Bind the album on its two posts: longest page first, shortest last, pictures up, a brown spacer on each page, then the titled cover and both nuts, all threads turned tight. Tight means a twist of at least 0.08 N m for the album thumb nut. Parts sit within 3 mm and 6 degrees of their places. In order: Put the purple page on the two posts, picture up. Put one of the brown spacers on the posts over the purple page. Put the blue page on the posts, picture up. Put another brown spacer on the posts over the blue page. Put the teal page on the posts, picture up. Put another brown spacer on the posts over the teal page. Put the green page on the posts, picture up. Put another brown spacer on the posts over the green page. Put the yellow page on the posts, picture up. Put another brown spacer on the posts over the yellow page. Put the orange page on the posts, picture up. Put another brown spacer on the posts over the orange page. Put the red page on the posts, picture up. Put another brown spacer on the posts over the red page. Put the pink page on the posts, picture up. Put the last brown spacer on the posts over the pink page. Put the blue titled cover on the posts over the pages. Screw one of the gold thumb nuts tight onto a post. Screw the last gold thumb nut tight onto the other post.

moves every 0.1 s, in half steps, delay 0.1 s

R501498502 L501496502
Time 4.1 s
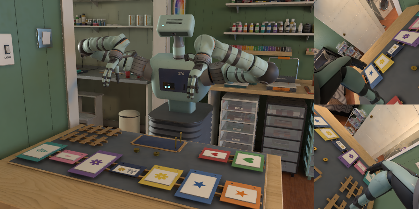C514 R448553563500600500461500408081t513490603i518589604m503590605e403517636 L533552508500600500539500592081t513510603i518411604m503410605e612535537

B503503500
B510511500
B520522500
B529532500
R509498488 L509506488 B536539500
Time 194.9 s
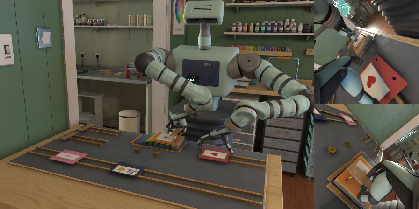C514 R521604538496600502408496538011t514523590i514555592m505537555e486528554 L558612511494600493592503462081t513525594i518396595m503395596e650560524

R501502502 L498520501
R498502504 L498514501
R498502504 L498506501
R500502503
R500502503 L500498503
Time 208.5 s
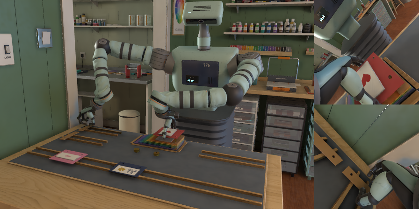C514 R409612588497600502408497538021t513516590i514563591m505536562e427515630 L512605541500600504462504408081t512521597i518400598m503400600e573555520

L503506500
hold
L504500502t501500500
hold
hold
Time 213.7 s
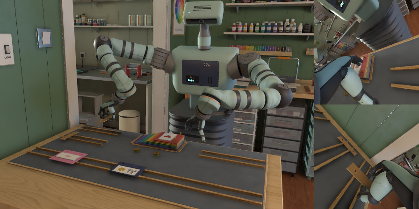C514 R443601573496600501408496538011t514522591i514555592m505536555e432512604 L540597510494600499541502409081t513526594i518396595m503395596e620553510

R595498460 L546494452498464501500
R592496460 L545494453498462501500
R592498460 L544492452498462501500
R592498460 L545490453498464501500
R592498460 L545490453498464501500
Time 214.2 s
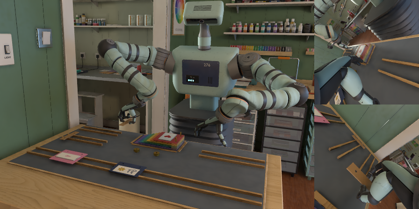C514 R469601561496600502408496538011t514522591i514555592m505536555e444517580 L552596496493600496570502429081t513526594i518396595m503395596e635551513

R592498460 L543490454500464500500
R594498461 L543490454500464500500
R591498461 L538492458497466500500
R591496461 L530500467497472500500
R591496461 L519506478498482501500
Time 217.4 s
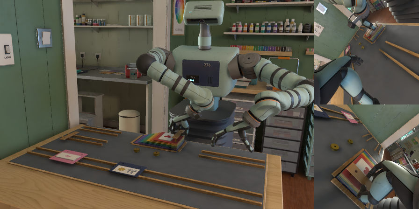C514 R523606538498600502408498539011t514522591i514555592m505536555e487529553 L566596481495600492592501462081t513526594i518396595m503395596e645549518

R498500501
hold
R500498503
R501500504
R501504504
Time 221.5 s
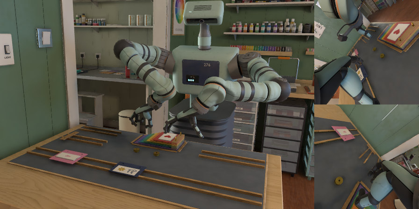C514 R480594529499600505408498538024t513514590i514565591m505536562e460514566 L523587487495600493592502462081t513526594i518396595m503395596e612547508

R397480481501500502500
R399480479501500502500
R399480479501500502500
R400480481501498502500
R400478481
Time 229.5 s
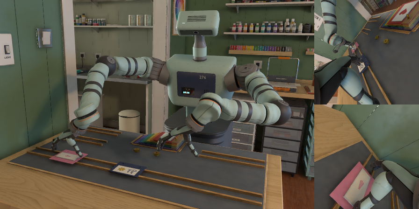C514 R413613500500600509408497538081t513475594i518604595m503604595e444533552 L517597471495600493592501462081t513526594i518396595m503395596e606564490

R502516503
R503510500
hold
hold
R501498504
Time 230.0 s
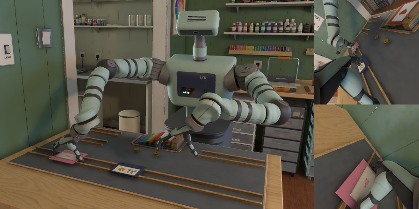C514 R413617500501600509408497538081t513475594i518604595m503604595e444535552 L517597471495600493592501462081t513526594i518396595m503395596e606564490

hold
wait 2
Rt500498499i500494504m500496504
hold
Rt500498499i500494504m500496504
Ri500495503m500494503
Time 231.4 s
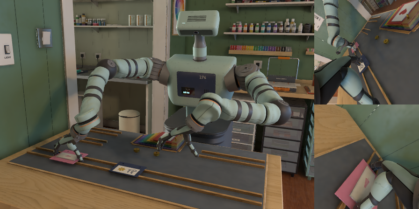C514 R413617500501600509408497538081t513476595i518598599m503598599e444535552 L517597471495600493592502462081t513526594i518396595m503395596e606564490

R501492504
R501490504
R502488503
R501486502
R501484502
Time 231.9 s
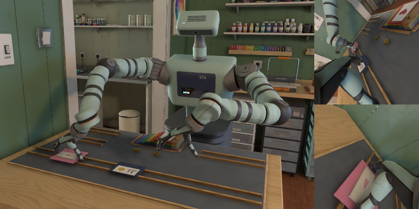C514 R413615500500600509408497538081t512476595i518598599m503598600e444534552 L516597471495600493592501462081t513526594i518396595m503395596e606564490

R501484502
R502486503
R502484503
R504478505
R508468507499502498500
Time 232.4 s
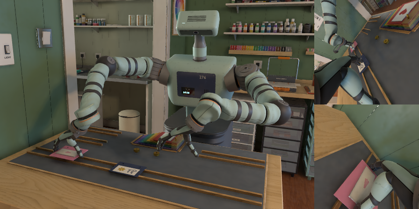C514 R413612500500600509408497538081t512476595i518598599m503598600e443531553 L517597471495600493592501462081t513526594i518396595m503395596e606564490

R516460511499508498500
R527458515500512500500
R535458519501516502500
R545464523500520500500
R553470527500524500500
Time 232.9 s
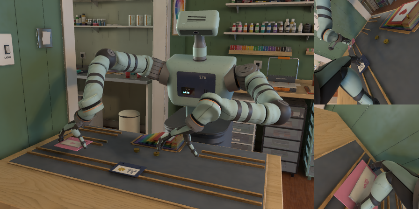C514 R420602504501600509412497547081t512476595i518598599m503598600e444522555 L517597471495600493592501462081t513526594i518396595m503395596e606564490

R557478532502526499500
R560486532502528499500
R563492533500528500500
R564496534502530499500
R563496533502530499500
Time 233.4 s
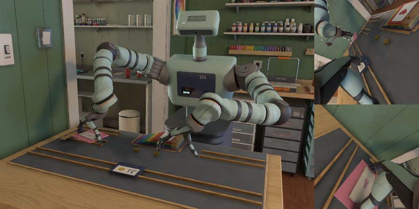C514 R436598512503600508426497568081t512476595i518597599m503598600e444517556 L517597471495600493592501462081t513526594i518396595m503395596e606564490

R563498533502530499500
R564498534500530500500
R564498534500530500500
R564498534500530497500
R564498534500530497500e492520499
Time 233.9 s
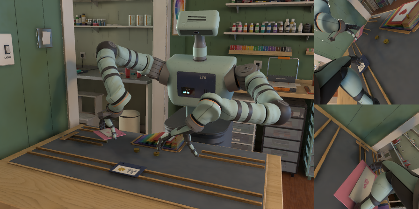C514 R451598519505600507446497584081t512476595i518597599m503598600e444517557 L517597471495600493592502462081t513526594i518396595m503395596e606564490

R563500533502528499500
R563498533502528499500
R564498534499530498500
R564498534499530498500
R564500534502530499500
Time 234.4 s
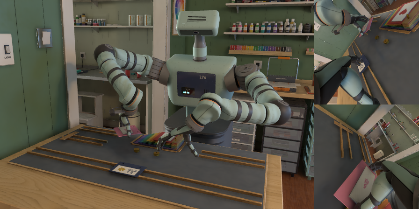C514 R470598529507600504473498596081t512476595i518597599m503598600e440522559 L517597471495600493592502462081t513526594i518396595m503395596e606564490

R566500533502530499500
R566498533500530497500
R564498534500530497500
R564500534500530497500
R564500534499530498500
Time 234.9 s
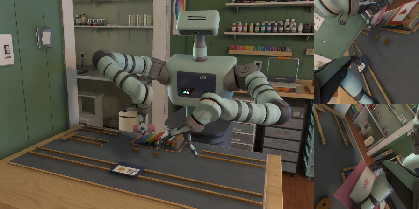C514 R485598537508600503497497600081t512476595i518597599m503598600e438527559 L517597471495600493592502462081t513526594i518396595m503395596e606564490

R566500533500530500500
R564502531502530499500
R561506531500528497500
R557510529500526497500
R549512525500522497500
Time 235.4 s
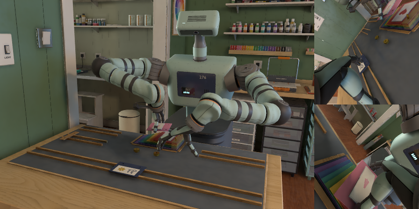C514 R504599546508600500526498597081t512476595i518597599m503598600e438536558 L517597471495600493592502462081t513526594i518396595m503395596e606564490

R537512519500518497500
R527510515499512498500
R514506509499506498500
R506502505
R502500503500502500500
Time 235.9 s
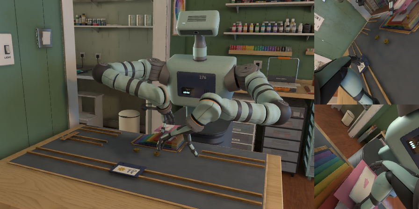C514 R511602549509600499537497593081t512476595i518597599m503598600e438541557 L517597471495600493592502462081t513526594i518396595m503395596e606564490

hold
hold
hold
R502498496
R505498486501500502500
R507498477502502503500
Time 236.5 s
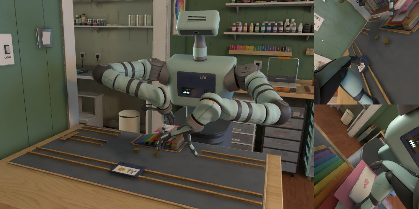C514 R512603549509600499538497592081t512476595i518597599m503598600e439541556 L517597471495600493592501462081t513526594i518396595m503395596e606564490

R510498470502502506500
R508498474502502506500
R505500484
R502502493
R502504499
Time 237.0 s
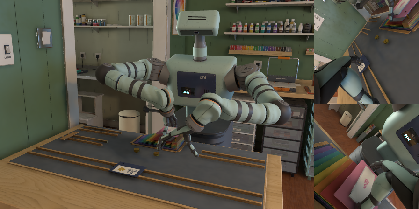C514 R513603542505600501539497592081t512476595i518597599m503598600e443541552 L517597471495600493592502462081t513526594i518396595m503395596e606564490

R501506502
R500508503
R500510503
R501510502
R501506502
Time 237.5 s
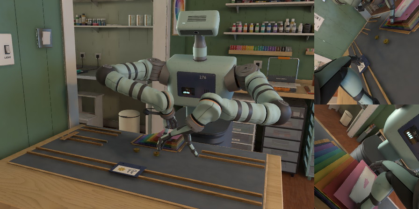C514 R513606542505600501539497592081t512476595i518597599m503598600e444542552 L517597471495600493592502462081t513526594i518396595m503395596e606564490

R500502503
R500500503
hold
R501500502
R502500503
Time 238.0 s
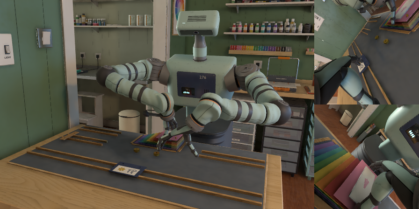C514 R513607542505600501539497592081t512476595i518597599m503598600e444543552 L517597471495600493592502462081t513526594i518396595m503395596e606564490

R501498504
hold
R500498503
R500500500
R500500500
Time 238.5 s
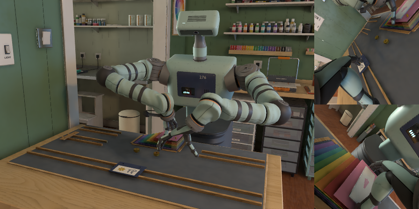C514 R513608542505600501539497592081t512476595i518597599m503598600e444543552 L517597471495600493592502462081t513526594i518396595m503395596e606564490

hold
hold
Rt501500500
Ri500499500
Rt500499500i500501500m500501500
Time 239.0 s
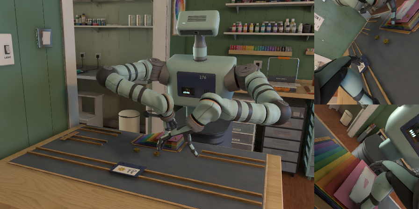C514 R513608542505600501539497592081t513476595i518598599m503598600e444543552 L517597471495600493592502462081t513526594i518396595m503395596e606564490

Rt500498499i500502499m500502499
Rt499498498i500502499m500503498
Rt500498498i500505496m500505496
Rt500500499i500505496
Rt500501501m500503498
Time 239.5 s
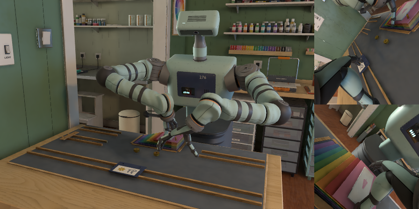C514 R513608542505600501539497592081t512473593i518603596m503603597e444543552 L517597471495600493592502462081t513526594i518396595m503395596e606564490

hold
Rt500501501
R500494503
R500486503
R501478502
R501466502
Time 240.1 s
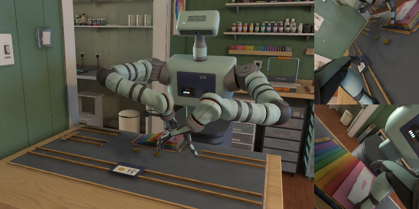C514 R513606542505600501539497592081t512474594i518604595m503604596e444542552 L517597471495600493592502462081t513526594i518396595m503395596e606564490

R500458503
R500462503
R501472504
R501484502
hold
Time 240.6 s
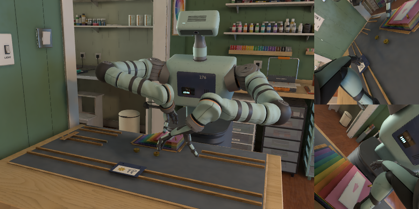C514 R513598542505600501539497592081t513474594i518604595m503604596e443538552 L517597471495600493592502462081t513526594i518396595m503395596e606564490

hold
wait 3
Rt500501501i499498502m500494502
Rt501505504i497493505m500472503
Rt501510507i496488508m501443487
Rt500513507i496487507m501443470
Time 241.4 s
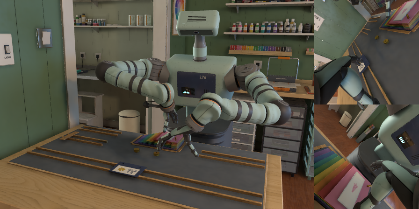C514 R513598542505600501539497592081t513477596i516601598m504586599e443538552 L517597471495600493592502462081t513526594i518396595m503395596e606564490

Rt500511506m501463465
hold
hold
Rm500499497
hold
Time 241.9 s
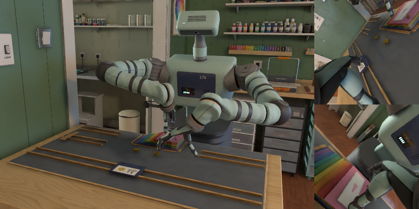C514 R513598542505600501539497592061t513490603i513589604m505537563e443538552 L517597471495600493592502462081t513526594i518396595m503395596e606564490

Rm500500499
R495496504500498500500t500508500i500490499
R484496505500494500500t500512496i500483491
R463496508500486500500t500515490i500483488
R443494511501476502500t499513487i500489489
R424494513501470502500t500511490i501491495
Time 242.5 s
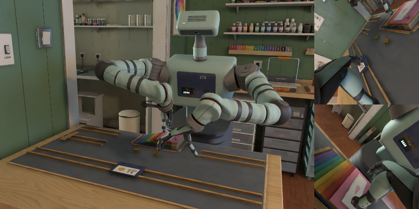C514 R509597542506600501534497594039t513502600i513572597m505537562e441536554 L517597471495600493592502462081t513526594i518396595m503395596e606564490

R415496514500466503500t500509495i500497498
R411496515500464503500t500503498i500496499
R408496515500464503500t500502500i500499500
R407496516501462502500t500501500i500497500m500500499
R408496515501462502500i500499500m501500500
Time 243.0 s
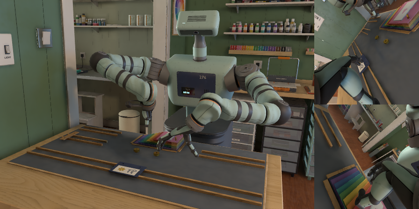C514 R483597546504600503500497600024t513514591i513564591m505537562e433526566 L517597471495600493592502462081t513526594i518396595m503395596e606564490

R407498513500462503500i500499500
R408498515501462504500t500501499i500498499m500500498
R408496515501464504500t500500499i500499500m499500500
R408496515498464504500t500502500i500498500m500500499
R407496516498462504500t501501500i500501500m500500501
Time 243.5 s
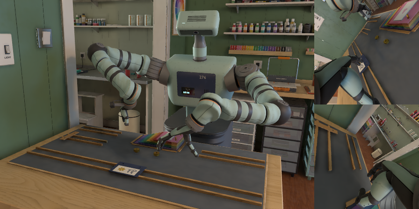C514 R458597550502600504467497594021t513515590i514562591m505537561e429517578 L517597471495600493592502462081t513526594i518396595m503395596e606564490

R407496516500462503500i500501500
R408496515500462503500
R408498515500462503500
R408498515500462503500
R408496515498462504500
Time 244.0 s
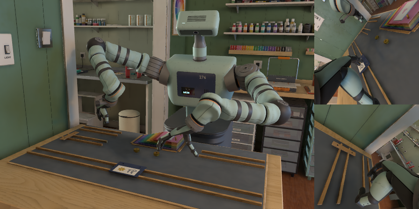C514 R432597553500600504436497577021t514516590i514562591m505537562e426513592 L516597471495600493592502462081t513526594i518396595m503395596e606564490

R408500515498464504500e483514561
R410506514498464504500e484526555
R413520514500466503500
R420536514500468503500
R431544512498470504500
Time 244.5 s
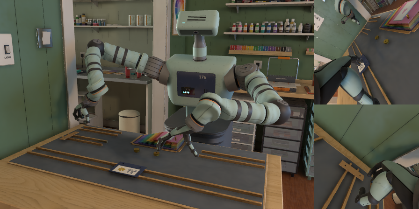C514 R408601557498600503415497552021t514516590i514562591m505537562e422518606 L516597471496600493592501462081t513526594i518396595m503395596e606564490

R446546509497476502500
R463540508498484501500e492526503
R481526505
R494512502498496501500
R500502500
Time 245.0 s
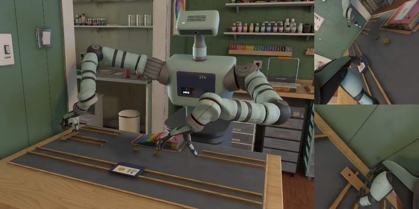C514 R397611559497600502408497539021t514516590i514562591m505537562e421522608 L516597471496600493592501462081t513526594i518396595m503395596e606564490

hold
hold
R501502502
R501508502
R503514500
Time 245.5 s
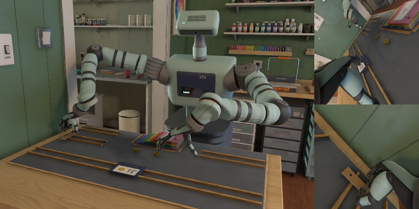C514 R397612558497600501408497538021t514516590i514562591m505537562e421523608 L516597471496600493592501462081t513526594i518396595m503395596e606564490

R503520500
R503518500
R504510502
hold
R503498500
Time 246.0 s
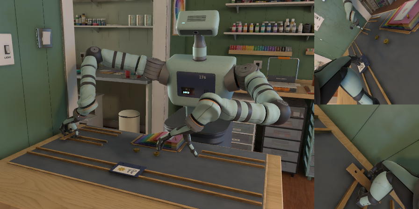C514 R397617558497600501408496538021t514516590i514562591m505537562e420525605 L516597471496600493592501462081t513526594i518396595m503395596e606564490

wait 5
R503494500
hold
hold
hold
Rt500505500i500495500
hold
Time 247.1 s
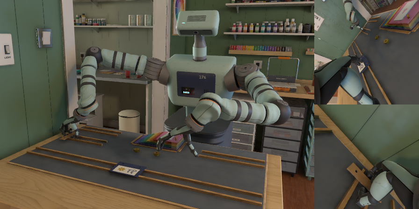C514 R397617558497600501408497538021t514516590i514562591m505537562e420525605 L516597471496600493592501462081t513526594i518396595m503395596e606564490

hold
Ri500496500
Rt500502500i500496500
Ri500496500
Rt500498500i500499500
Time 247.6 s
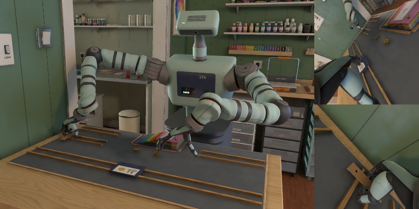C514 R397617558497600501408497538012t514521590i514556591m505537562e420525605 L516597471496600493592501462081t513526594i518396595m503395596e606564490

Rt500501499i500498499m500500499
Rt500503499i500497499m500500497
Rt501504499
Ri501496499m500500497
Rt501503500m500500497
Rt500503499
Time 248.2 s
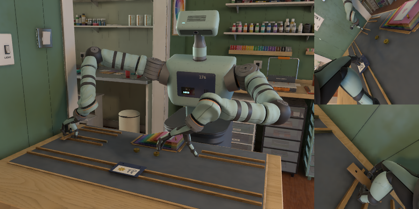C514 R397617558497600501408497538011t515522590i515555591m505537559e420525605 L516597471496600493592501462081t513526594i518396595m503395596e606564490

Rm500500497
hold
hold
R503492500
R503482500
R510466500
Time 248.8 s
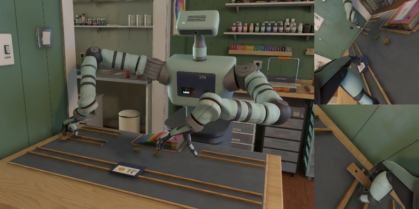C514 R397617558497600501408497538011t515523590i515555592m505537555e420524606 L516597471496600493592501462081t513526594i518396595m503395596e606564490

R523450500
R542444496
R562446493
R579454488
R592470485
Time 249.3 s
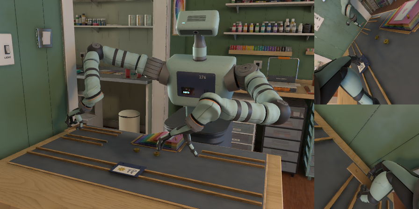C514 R408604557496600501408496538011t515523590i515555592m505537555e422520608 L516597471496600493592501462081t513526594i518396595m503395596e606564490

R601484483
R605492485
R606496484
R607498486
R607498486
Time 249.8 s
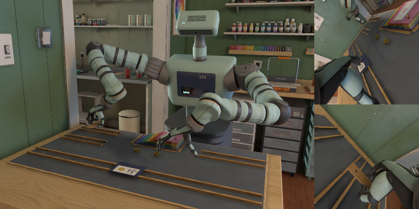C514 R435601552496600501408496538011t515523590i515555592m505537555e424518591 L516597471496600493592501462081t513526594i518396595m503395596e606564490

R606498484e530506404
R606498484e537508404
R607498486
R607500486
R606500484
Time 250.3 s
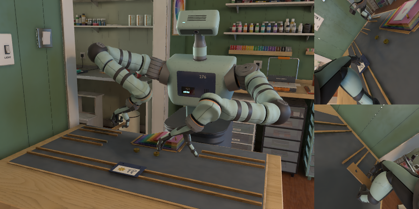C514 R463601548496600501407496538010t515523590i515555592m505537555e435521565 L517597471496600493592501462081t513526594i518396595m503395596e606564490

R606500484
R607498486
R607498486
R607500486
R607500486
